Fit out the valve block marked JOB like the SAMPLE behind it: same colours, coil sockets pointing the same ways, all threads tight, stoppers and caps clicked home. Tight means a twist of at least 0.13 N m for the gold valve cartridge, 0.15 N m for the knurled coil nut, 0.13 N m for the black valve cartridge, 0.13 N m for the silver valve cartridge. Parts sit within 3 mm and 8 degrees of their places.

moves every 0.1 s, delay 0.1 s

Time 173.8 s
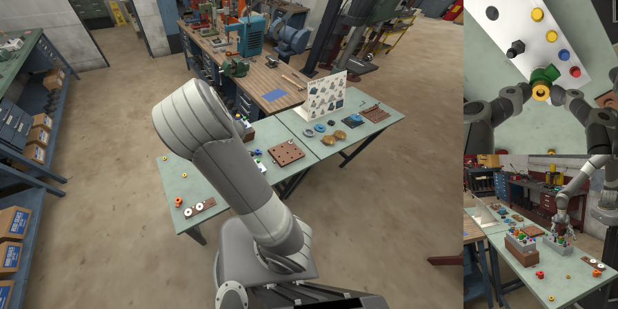C554 R502681364500600500480500402022t500476676i530595676m500521678r470600675e485540298

R500499500500480500500t500496499m500503499
R500500500500468500500t500497500
R500500500500456500500
R500500500500448500500i500513493m500502500r500511493
R500500500500445500500t500499500i500518489r500514491
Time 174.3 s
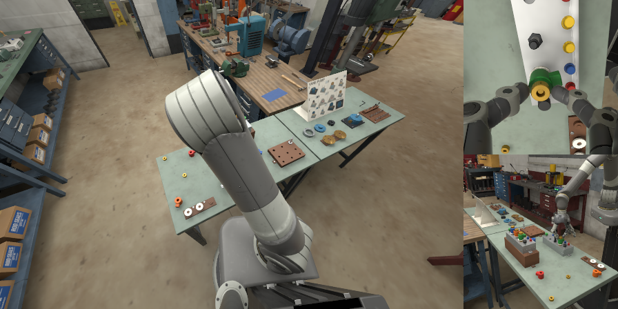C554 R502681364500600500538500407029t500473676i530596676m500525677r470600675e490538300

R500500500500445500500i500522486r500515490
R500499500500445501500i500516489r500514490
R500499500500445501500i500511492r500511491
R501500500500445500500i500506495r500507494
R500500499500445500500i500503497r500504496
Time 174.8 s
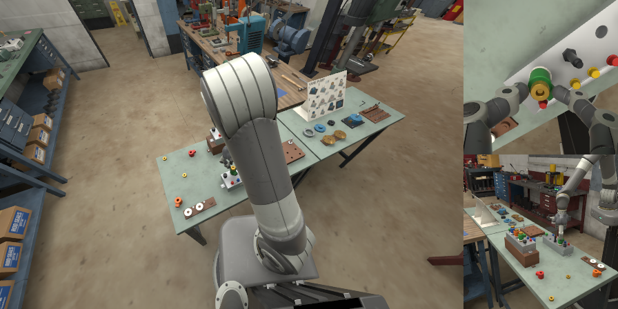C554 R502681364500600500599500489031t500472676i530622659m500526678r470621660e502534304

R500500500500446500500
R500499500500445500500i500503497
R500499500500445500500i500503497
R500500500499445500500
R500500500499445500500
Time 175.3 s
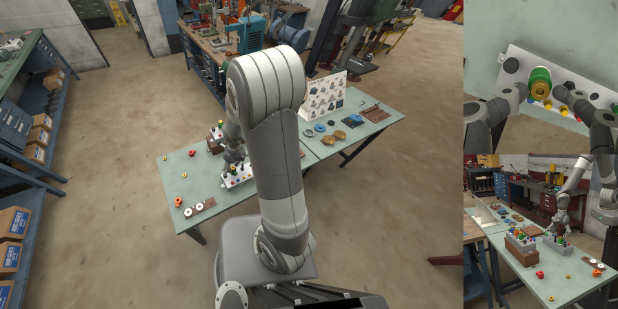C554 R502681364500600500557500582031t500472676i530621660m500526678r470624657e512532307

R501500500500445500500i500503497
R501500499500446500500
R500500499500446500500i500503497
R500500500500445500500i500503497
R500500501499445500500i500503497
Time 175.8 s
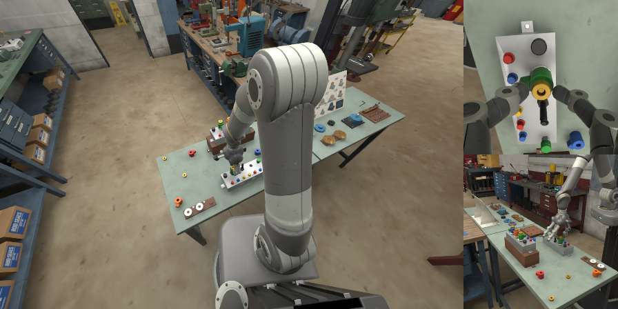C554 R502681364500600500455500590031t500472676i530619662m500526678r470624657e520531310

R500500500499445500500i500503497
R500500500500445500500i500503497
R500500500500445500500
R501500500500445500500i500505496
R501500500500445500500
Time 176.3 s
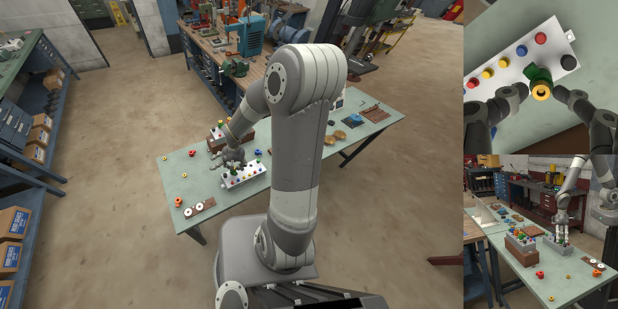C554 R502681364500600500400500503031t500472676i530616665m500526678r470624657e528532313

R500500500500445500500i500506495
R500500500500446500500i500505496
R500500500500446500500i500504496
R500500500500445500500
R500500500500446500500
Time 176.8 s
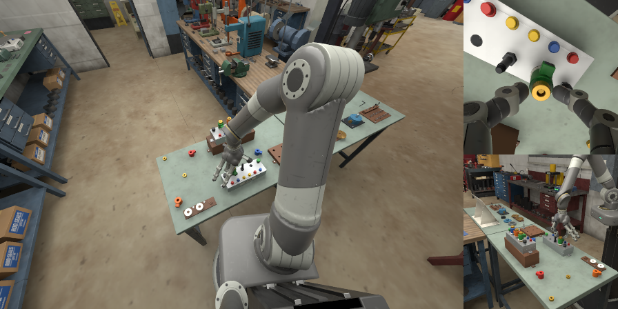C554 R502681364500600500449500414031t500472676i530623658m500526678r470624657e537533316

R500500500500457500500
R500500500500470500500
R500500500500485500500
R500500500500496500500
hold
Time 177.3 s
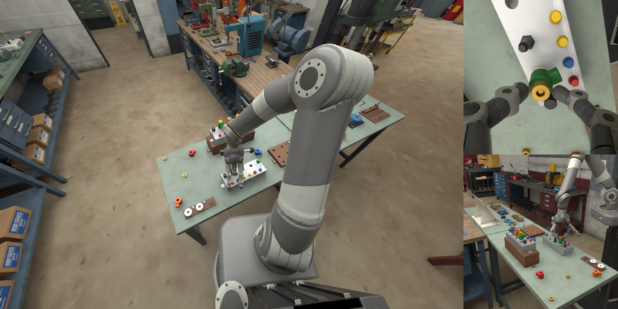C554 R502681364500600500507500400031t500472676i530624657m500526678r470624657e543535318

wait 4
R499500500
hold
hold
hold
R501500500t500505500m500496500
R501500500500501500500
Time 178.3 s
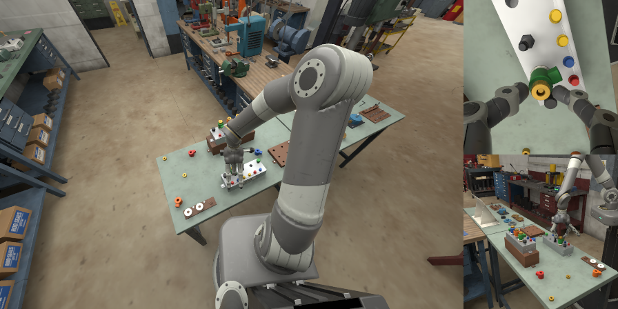C554 R502681364500600500506500400031t500472676i530624657m500526678r470624657e543535318

R500500500500504500500
R500500500500508500500t500505500m500496500
R500500500500517500500t500502499m500497499
R500500500500528500500t500506498i500495504m500490497r500496504
R500500500500541500500t500510496i500493506m500484494r500493506
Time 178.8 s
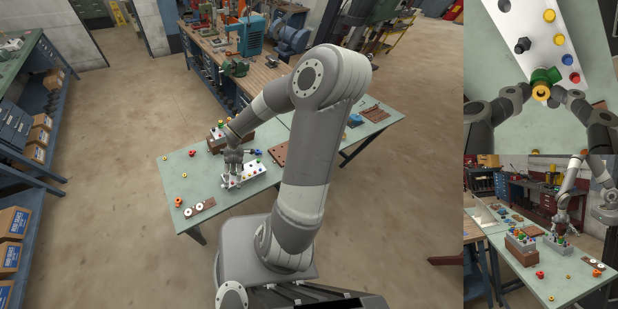C554 R502681364500600500491500400023t500477676i530624657m500522678r470624657e542534318

R500500500500551500500t500511496i500492506m500483494r500493506
R500500500500555500500t500512496i500492506m500483494r500492506
R500500500500556500500t500511496i500492506r500492506
R500500500500556500500i500492505r500492506
R500500500500556500500i500492505r500492505
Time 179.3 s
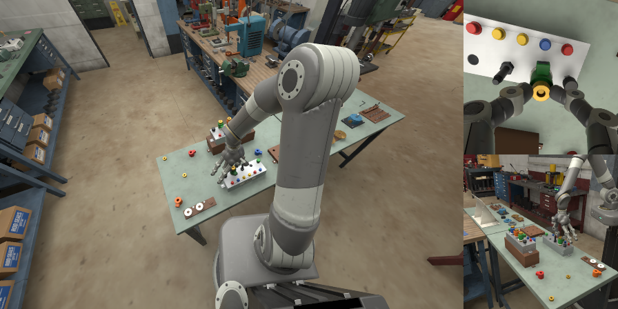C554 R502682364500600500414500449020t500478675i530613666m500521677r470614665e534533315

R500500500500556500500i500492505r500492505
R500500500500556500500i500492505r500492505
R500500501500555500500i500492504r500492505
R500500501500555500500i500491504
R500500500500556500500
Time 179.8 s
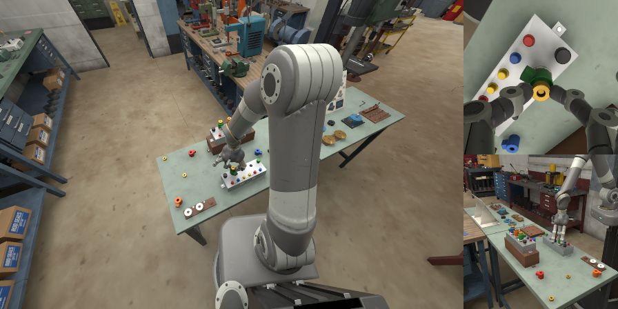C554 R502682364500600500415500552020t500478675i530601673m500521677r470602673e526532313

R501500500500556500500
R501500500500555500500
R501500500500555500500
R501500500500556500500
R501500500500556500500
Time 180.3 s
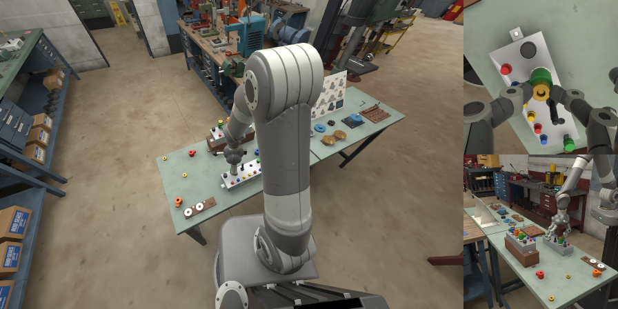C554 R502682364500600500506500600020t500478675i530595676m500521677r470599675e518532310

R501500500500555500500
R501500500500555500500
R501500500500556499500
R501500500500556499500
R501500499500556500500
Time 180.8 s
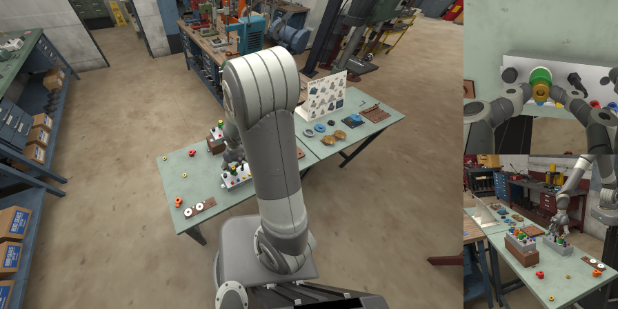C554 R502682364500600500591500542020t500477675i530595676m500520677r470599675e509532307

R501500499500556500500
R500500499500555500500
R500500499500555500500
R500500499500556500500
R500500500500556500500
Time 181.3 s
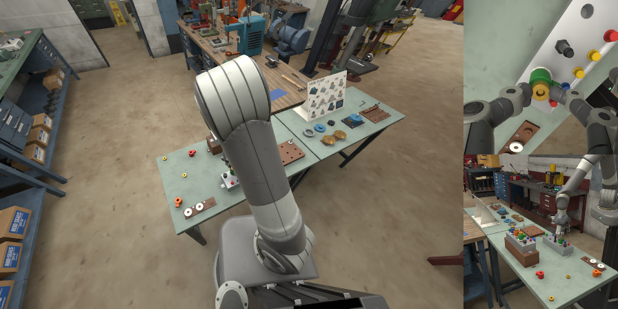C554 R502682364500600500579500439020t500477675i530595676m500520677r470599675e499535303

R500500500500555500500
R500500500500553499500
R500500500500543499500
R500500500500530500500e482509494
R500500500500516500500
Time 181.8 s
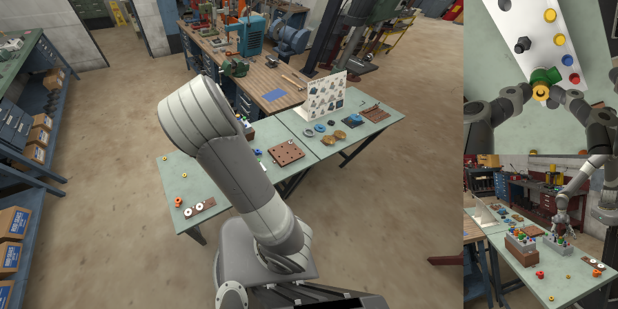C554 R502682364500600500492500400020t500477675i530595676m500520677r470599675e486540299

hold
R500500500500500500500
hold
Rt500509497m500487495
Rt500503499m500496499
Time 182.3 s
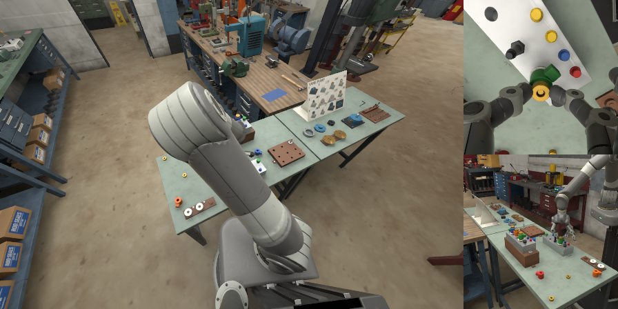C554 R502682364500600500477500403020t500477675i530595676m500520677r470599675e483542298

R500500500500498500500t500499500m500501500
R500500500500495500500t500498500m500502500
R500500500500491500500t500497500m500503500
R500500500500480500500t500497500
R500500500500467500500i500502499r500502499
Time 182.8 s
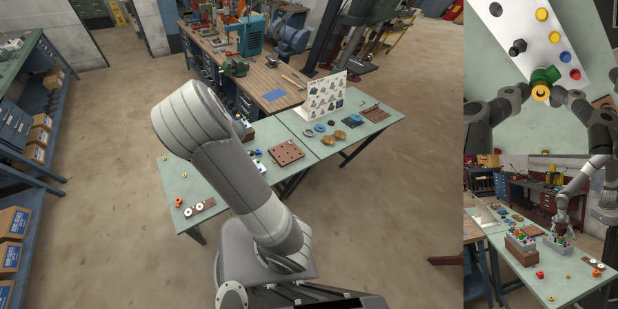C554 R502682364500600500489500401026t500475676i530595676m500524678r470599675e484541299

R501500500500456500500i500511495m500501500r500510494
R500499500500449500500t500499500i500516491m500501500r500514491
R500499500500446500500t500499500i500516490m500501500r500514491
R500500500500445501500i500515490r500514490
R500500500500445501500t500499500i500511493m500501500r500512491
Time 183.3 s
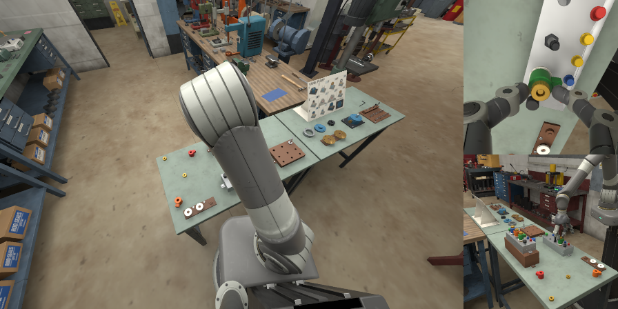C554 R502682364500600500573500431029t500473676i530611666m500525678r470614666e495536302

R500500500500445500500i500508494r500508493
R500499500500445500500i500506495
R500499500500445500500r500503497
R501500500500445500500r500505496
R501500499500445500500
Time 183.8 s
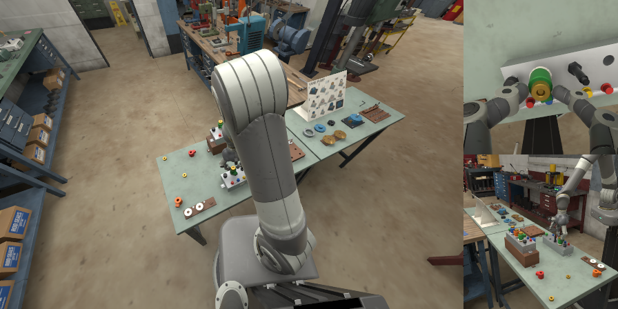C554 R502682364500600500595500531031t500472676i530624658m500526678r470621660e506533306

R500500500499445500500r500503497
R500500500499445500500
R500500500500445500500
R500500500500445500500
R500500499499445500500
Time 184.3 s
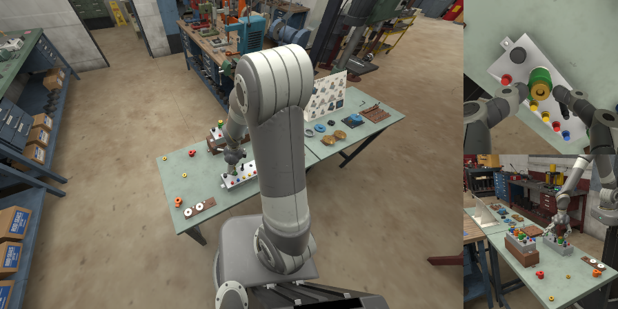C554 R502682364500600500518500598031t500472676i530624657m500526678r470625657e515532309

R500500500499446500500
R501499501500445501500
R501499500500445501500
R500500499500445500500
R500501500500445500500
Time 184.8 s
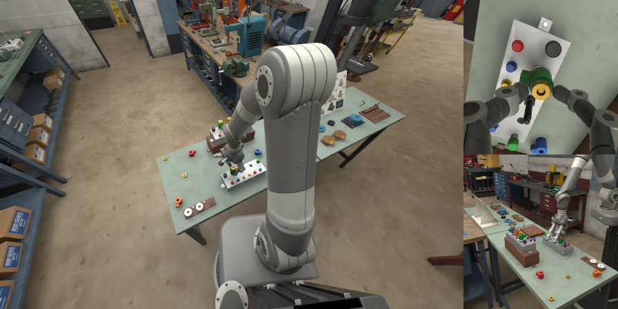C554 R502682364500600500422500563031t500472676i530624657m500526678r470625657e524532312

R500500500500446500500
R500500500500446500500
R500500500500445500500
R500500500500445500500
R500500500500445500500
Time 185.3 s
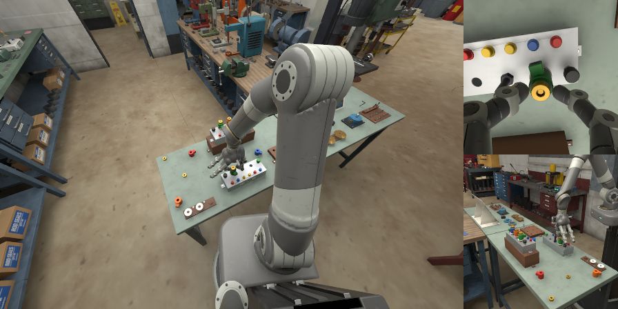C554 R502682364500600500408500462031t500472676i530624657m500526678r470625657e532532315

R501500500500445500500
R500500500500445500500
R500500500500447500500
R500500501500458500500
R500500500500470500500
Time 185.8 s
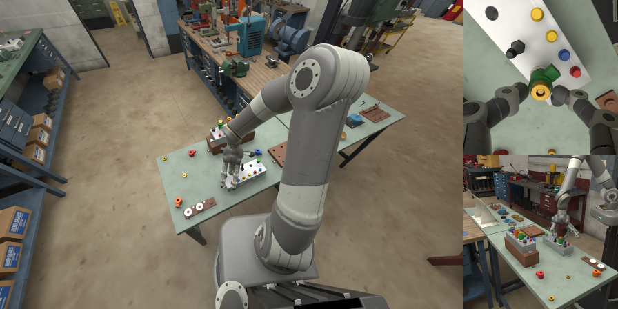C554 R502682364500600500486500401031t500472676i530624657m500526678r470625657e541534318

R500500500500484500500
hold
hold
Rt500504500m500496500
R500500500500502500500
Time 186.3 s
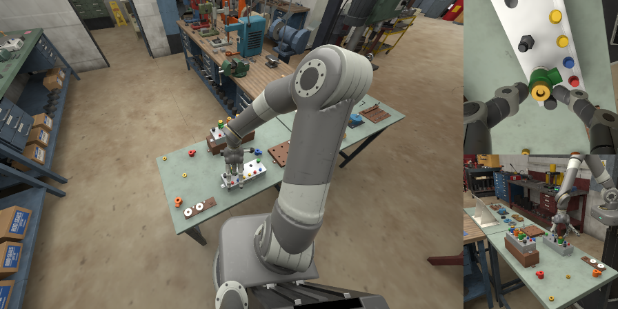C554 R502682364500600500506500400031t500472676i530624657m500526678r470625657e544535319

R500500500500504500500t500504500m500496500
R500500500500508500500t500504500m500496500
R500500500500517500500t500500501m500499500
R500500500500528500500t500504499i500498502m500493498r500498502
R500500500500542500500t500508497i500493506m500486495r500493506
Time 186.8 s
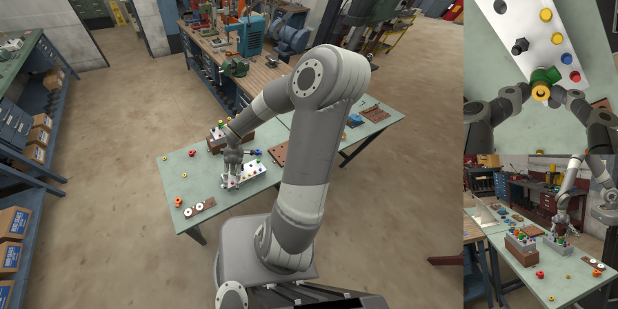C554 R502682364500600500486500401024t500475676i530624657m500522678r470625657e542535318

R500500500500552500500t500512495m500482493r500493506
R500500500500555500500i500492506r500492506
R500499500500555500500t500511496i500492506m500482493r500492506
R500499500500556500500i500492506r500492506
R500499500500556500500i500492505r500492505
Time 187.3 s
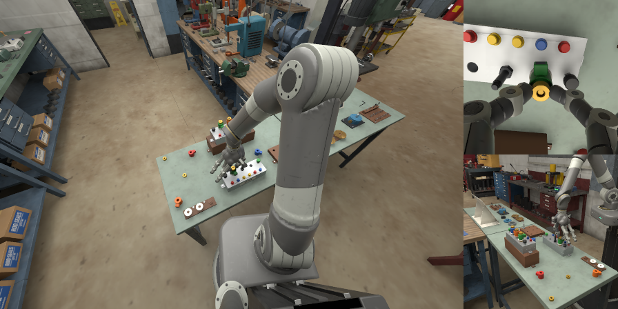C554 R502682364500600500409500459020t500477675i530613666m500520677r470614666e534533316

R500499500500556500500i500492505r500492505
R500499500500556500500i500492505r500492505
R500499500500555500500i500492505r500492505
R500499500500555500500r500492504
R501499500500556500500e481499494
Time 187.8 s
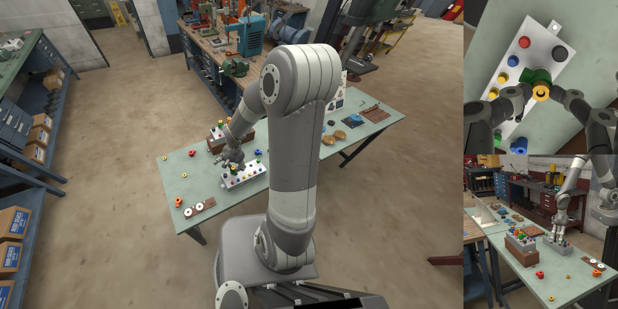C554 R502682364500600500421500561020t500477675i530601674m500520677r470602673e526532313

R501499500500556500500
R500499500500555500500r500497501
R501499500500555500500
R501499500500556500500
R500499500500556500500
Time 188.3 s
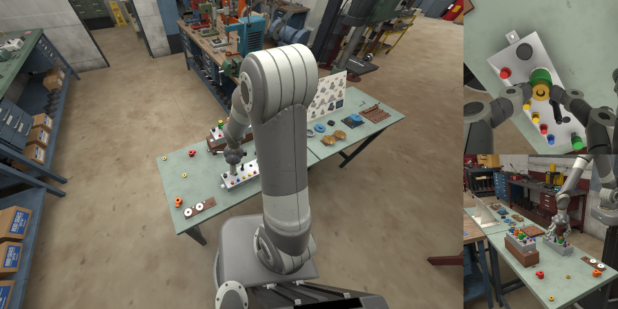C554 R502682364500600500517500599020t500477675i530599675m500520677r470595676e517532310

R501499500499556500500
R501499500499555500500
R500500499500555500500
R500499499500556499500
R500499499500556499500
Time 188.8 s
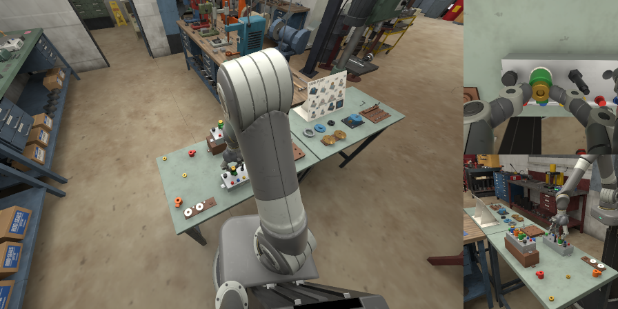C554 R502683364500600500595500531020t500477675i530599675m500520677r470595676e508533307

R500500499500555500500
R500499499500555500500
R500499500500556500500
R500500500500556500500
R500499500500555499500
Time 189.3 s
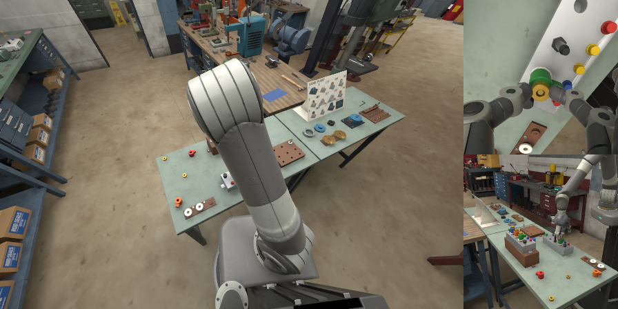C554 R502683364500600500572500431020t500477675i530599675m500520677r470595676e497536303

R500499500500555499500
R500500500501554500500
R500499500501543500500
R500499500500530500500
R500500500500516500500
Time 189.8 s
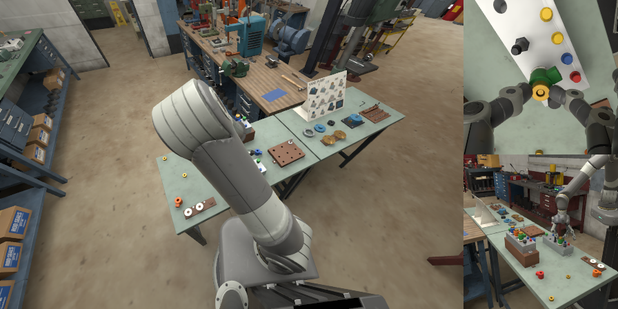C554 R502683364500600500487500401020t500477675i530599675m500520677r470595676e484541299

R500499500500505500500
hold
hold
R500499500500499500500t500509497m500487495
R500499500500498500500t500503499m500496499
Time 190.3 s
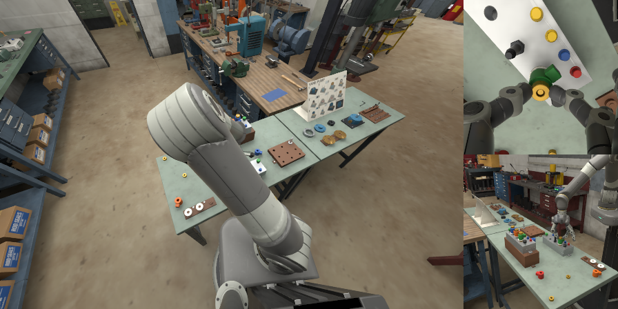C554 R502683364500600500478500403020t500477675i530599675m500520677r470595676e482542298

R500499500500496500500t500499500m500501500
R500500500500491500500t500498500m500502500
R500500500500478500500t500497500m500503500
R500500500500466500500t500497500
R501500500500461500500
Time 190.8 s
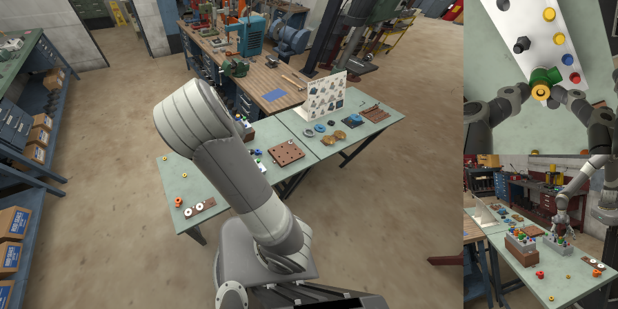C554 R502683364500600500504500400026t500474676i530599675m500523678r470595676e485541299

R501500500500461500500i500510494m500501500r500512494
R500500500500461500500t500499500i500518489m500501500r500520489
R500500500500462500500i500518487m500501500r500520488
R500500500500468500500i500512491m500501500r500516489
R500500500500477500500i500509492m500501500r500511491
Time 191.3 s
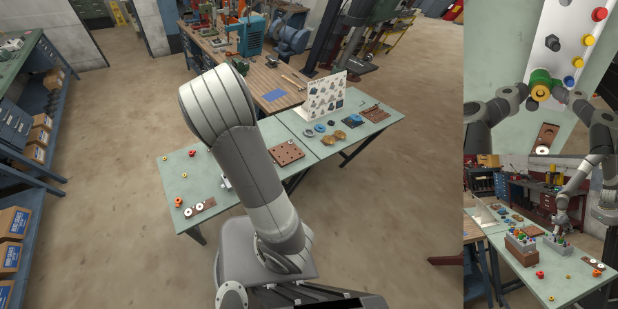C554 R502683364500600500570500429030t500472676i530616664m500525678r470615665e494537303

R500500500500488500500i500507495r500507494
R500500500
Rr500505496
R500500499500500500500i500501499
Rt500504500m500496500r500503497
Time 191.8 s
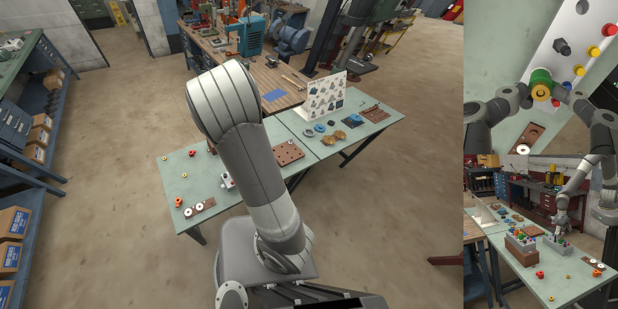C554 R502683364500600500581500441030t500472676i530624657m500526678r470623658e496536303

Rt500505500m500495500
hold
R500500500500501501500t500501500m500495500
Rt500501500m500499500
R500500500500501500500t500509497i500496503m500486495r500496503
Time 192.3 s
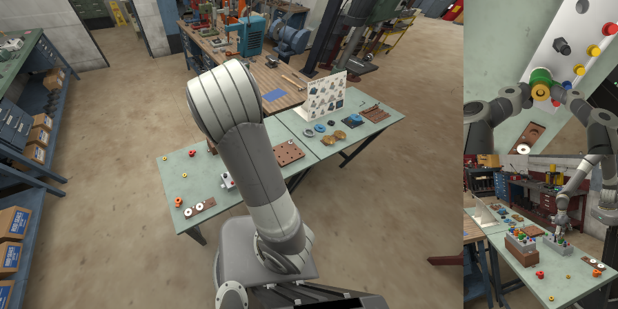C554 R502683364500600500580500441023t500475676i530625657m500522678r470625657e497536303

Rt500517493i500493506m500475489r500493506
R500500500500503500500t500523490i500493506m500467484r500493506
R500499500500507500500i500492506r500492506
R500499500500515500500i500492506r500492506
R500500500500522500500i500492506r500492506
